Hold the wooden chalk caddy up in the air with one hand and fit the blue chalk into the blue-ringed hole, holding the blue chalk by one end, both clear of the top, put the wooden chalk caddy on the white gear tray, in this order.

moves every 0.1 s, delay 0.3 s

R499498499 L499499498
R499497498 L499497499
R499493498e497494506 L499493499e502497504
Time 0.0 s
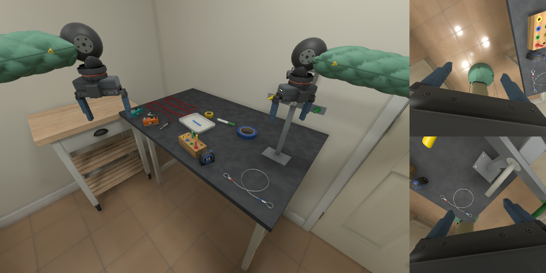C536 R578581382500600500599500514110e677545306 L423572372500600500599500515110e327536292

R499487498e497488505 L499488499e502491504
R499481499e497482506 L499482498e502485504
R499478498e497480506 L499478498e502481504
R499473499e496476506 L499473498e503478505
R499472499e496477506 L499473498e503479505
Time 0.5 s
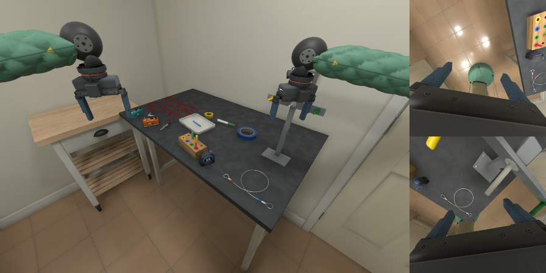C536 R578580382500600500599500514110e677544306 L423572372500600500599500515110e327536292

R499474499e496479506 L499475499e503481505
R499478499e496481506 L499478499e503482505
R499481499e497482506 L499481499e502484505
R499478498e497480506 L499479498e502482505
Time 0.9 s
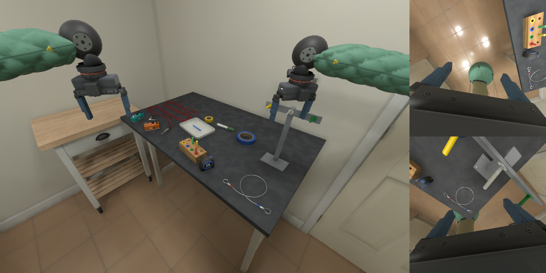C536 R578579382500600500599500514110e677544306 L423571371500600500599500515110e327536292

R499476498e497477505 L499476498e502479505
R499474498e497475505 L499475498e503478504
R499478498e496478506 L499479498e503481505
R499480498e497481506 L499481499e502483505
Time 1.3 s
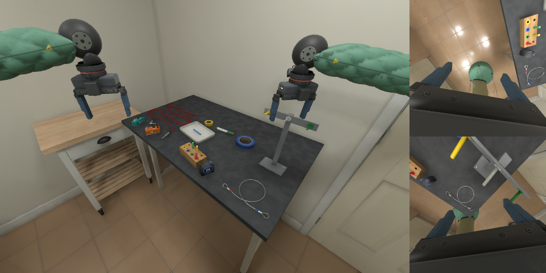C536 R578579382500600500599500514110e677544306 L423570371500600500599500515110e327536292

R499477499e496479506 L499477499e502480505
R499476499e496477506 L499476499e503479505
R499478498e496479506 L499479498e502482505
R499477498e496478506 L499477498e502481505
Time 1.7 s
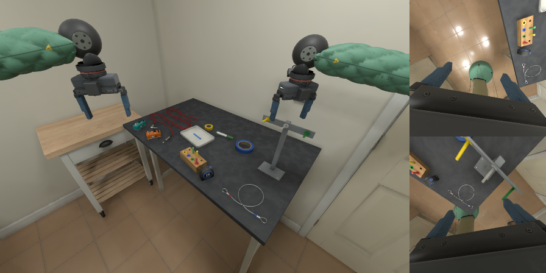C536 R578579382500600500599500514110e677544306 L423570371500600500599500515110e327536292

R499476499e496477506 L499476498e502479505
R499476499e496477506 L499477498e503479505
R499478498e496479506 L499480498e503481505
R499480498e496481506 L499481499e503483505
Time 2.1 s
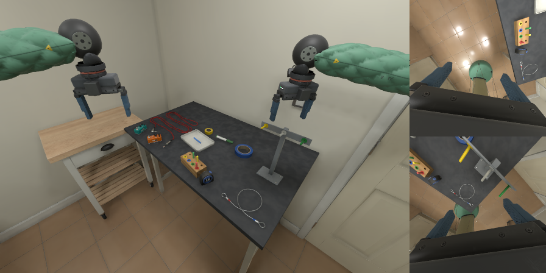C536 R578579382500600500599500514110e677544306 L423570371500600500599500515110e327536292

R499481499e496482506 L499481499e502484505
R499480499e496481507 L499480499e502484505
R499481498e497480506 L499482498e502483505
R499485498e497481506 L499485498e502484505
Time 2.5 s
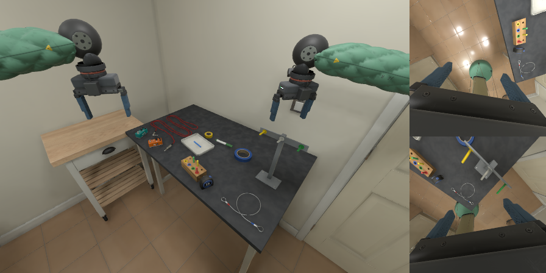C536 R578579382500600500599500514110e677543306 L423570371500600500599500515110e327534292

R499491498e497488506 L499491498e502492505
L499496498e502500505
Le503502505
hold
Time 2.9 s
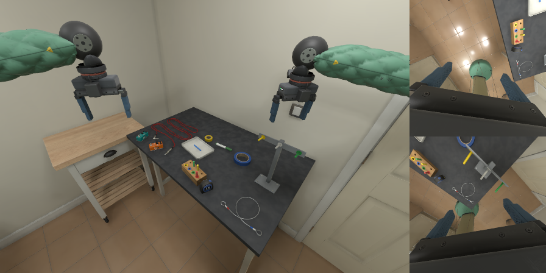C536 R578580382500600500599500514110e677545306 L423572371500600500599500515110e327536291

hold
hold
R493504504500505500460 L508510502501498500500
R486510511500511500460 L518522507502496500500
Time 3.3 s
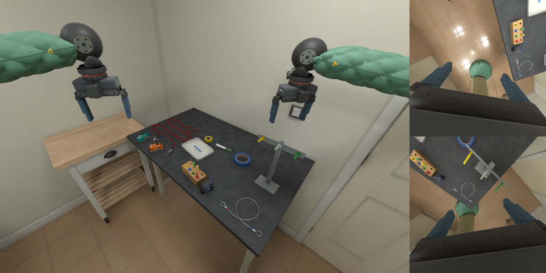C536 R578581382500600500599500514110e677545306 L423572371500600500599500515110e327536292

R481517518500516500460 L527533512502495501500
R479520522500518500460 L530537514502494501500
R477522523500519500472 L534541515502493501500e522511534
R476521523501520500500 L535541514503493500500e523511533
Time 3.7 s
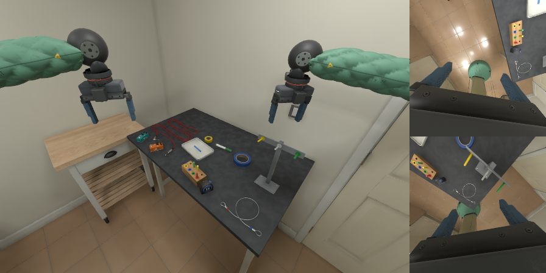C535 R575583385500600500600500507082e675544309 L427577373500600501598500517110e328538295

R476520521501520500500 L534540513503493500500
R477520520501520500500 L533539512503493501500
R477520521501520500500 L533539512503493501500
R477521522501520500500e472500531 L534540513503493501500
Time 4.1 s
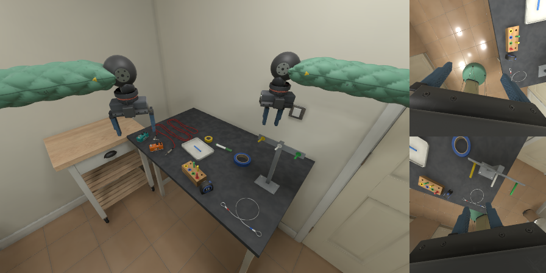C536 R567593394500600499598500481036e669544318 L441593379498600503596501526110e337541306

R476521523500520500500 L534541514503493500500
R476520523500519500500 L534541515503493500500e532519531
R476521522501519500500 L534541515503493500500
R477520522501519500500 L534539514503493501500
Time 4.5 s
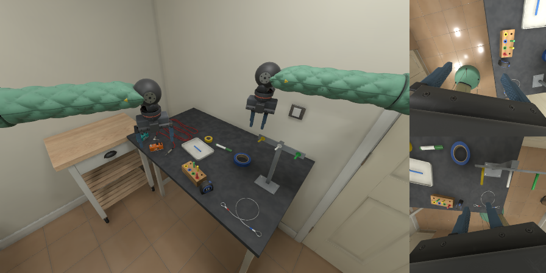C536 R557602404500600500588500453036e660545329 L455610385496600506593502536110e347548319

R477521522501520500500 L534540513502493501500
R477521522501520500500 L534540513503493501500
R476521522501520500500 L534542514503493500500
R476521522500520500500 L534541514503494500500
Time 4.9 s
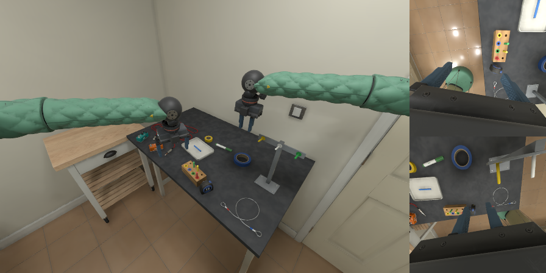C536 R548611413500600499572500431036e651546338 L469627391494599509589501545110e360555330

R476521523500520500500e465510526 L532541514503494501500
R477521522501520500500e466510524 L531541513503494501500
R477520522501520500500e465510523 L527541511503494500500
R477520522501520500500 L523542509502495500500
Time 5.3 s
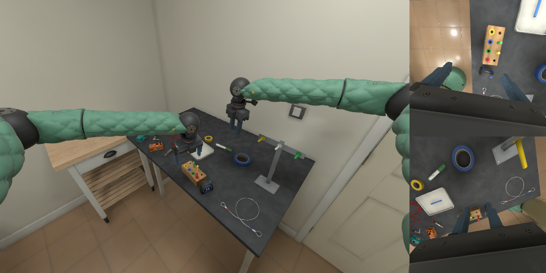C536 R539620423500600499549499413036e640549347 L483645397492599511584501554110e374565340

R476520522501519500500 L512538504
R476521522501519500500 L504531501
R476521523501520500500 L498518499501500500500
R477521522501520500500
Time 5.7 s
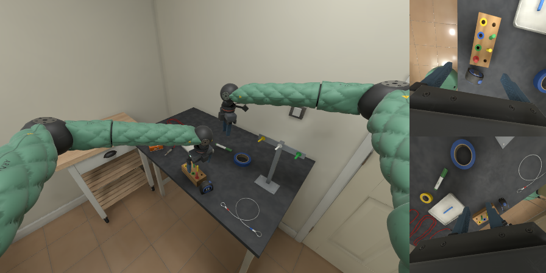C536 R530630433500600499523499403036e628551355 L495663402489599513579500561110e388575345

R477521522500520500500
R477521522500519500500 L500498498
R477521523501519500500
R477521523501520500500
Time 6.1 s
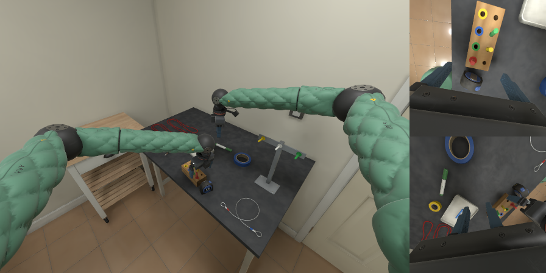C536 R521639442500600499494499400036e616557361 L496672402489598514579500561110e391580346

R477521522501520500500
R477520522501520499500 L499498499
R477521522501520499500
R477521522501519500500
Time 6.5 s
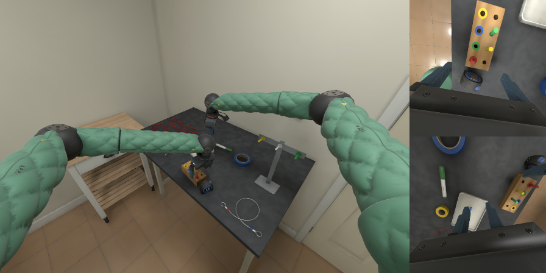C536 R512649453500600499467499406036e602563367 L497672402489598514579500561110e391580346

R477522523501520500500
R478524522501519500500
R479528520501518500500
R481534518501516500500
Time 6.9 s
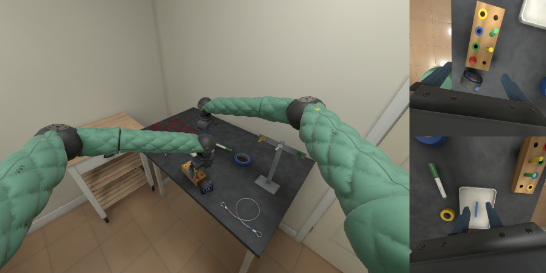C536 R503658462500600499442499419036e586570371 L497672402489598514579500561110e392580346

R487533511501510500500
R495529502501504500500
R500518498
hold
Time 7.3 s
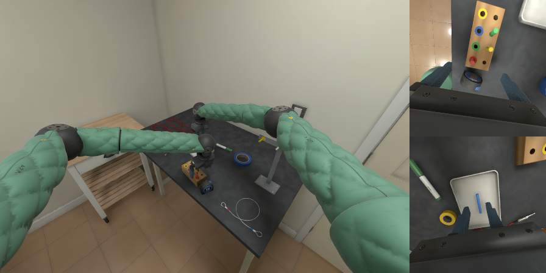C536 R495671472500600499423499437036e568579372 L497672402489598514579500561110e392580346

hold
hold
hold
hold
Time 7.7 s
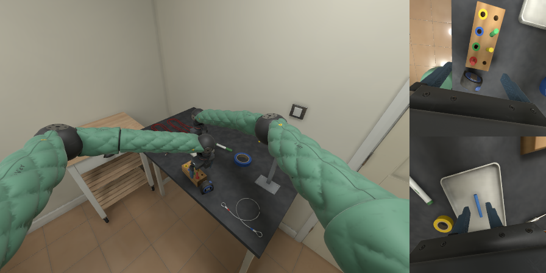C536 R493679472500600499420499439036e563585371 L497672402489598514579500561110e392580345

hold
L500498498
hold
hold
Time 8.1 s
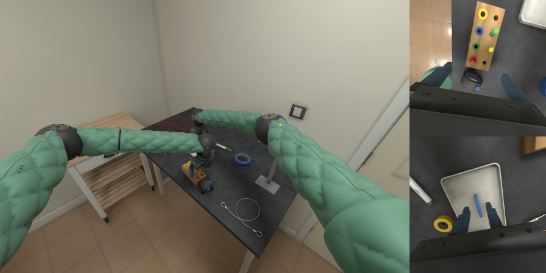C536 R493679473500600500420500439036e563585372 L497672402489598514579500561110e392580346

hold
R500507498 L500507499500500500484
R500517498 L499517500
R501524498 L499526501
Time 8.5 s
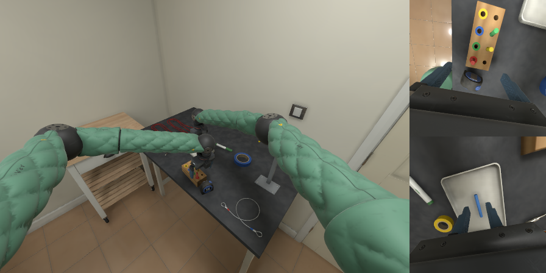C536 R493679473500600500420500439036e563585371 L497672402489598514579500561110e392580346

R501523499 L499527502
R501520498500499499500 L499526500
R501516497 L498524500
R500510497 L499520500
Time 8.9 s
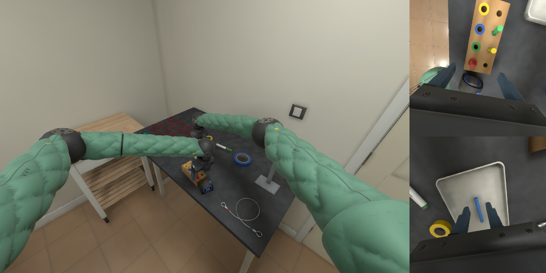C536 R494687473500600499420499439036e561589371 L497680403489598514579500561094e393584346

R501508497 L499517500
L500513499
R501499498 L500508500
L500504499
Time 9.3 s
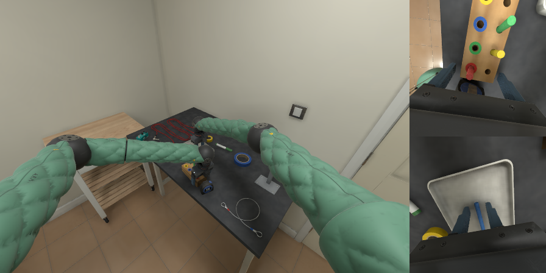C536 R494694473500600499421500439036e557594370 L497690403489598514579500561094e395589345

hold
R500497497
R500497497500500500464 L500498499500499499462
hold
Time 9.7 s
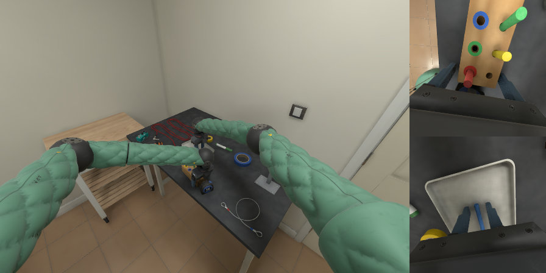C536 R494695473500600499421500439036e556595369 L496693403489598514579500561094e396592345

L499498499500500500500
hold
L500499499
hold
hold
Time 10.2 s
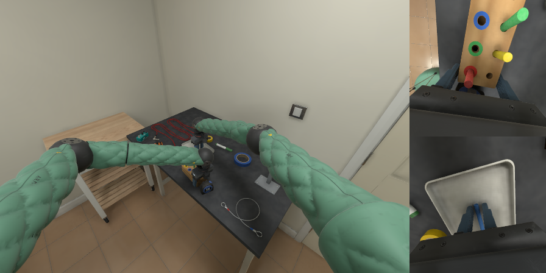C536 R494695473500600499421500439021e556595369 L496693404490599514578500562077e396592345

hold
R500487498 L500488499
R500476498 L500476499
R501463496499501500500 L500462499e500481504
R500458490496502500500 L500453498
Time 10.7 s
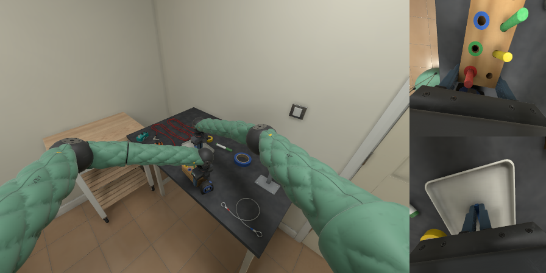C536 R494695473500600499421500439008e556595369 L496693404490599514579500562070e396592345

R501452483492505499500 L500445498
R500453474487507498500e485486502 L500443498
R501455471484508498500 L499441499
R500455469482509498500 L498441499500503501500
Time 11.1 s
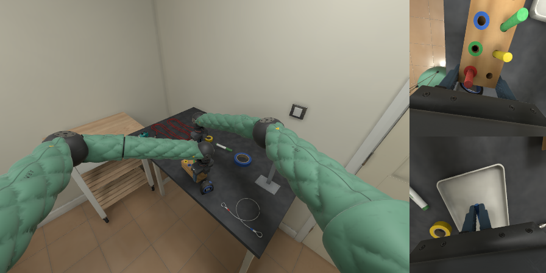C536 R494683471500600497420499440008e563587370 L497681403490599513579500562070e393585345

R500458468482509498500 L496451496501509500500
R500457469482509498500 L494463493501514500500
R500456469482509498500 L492477490501518500500
R499457468482509498500 L492487490500519501500
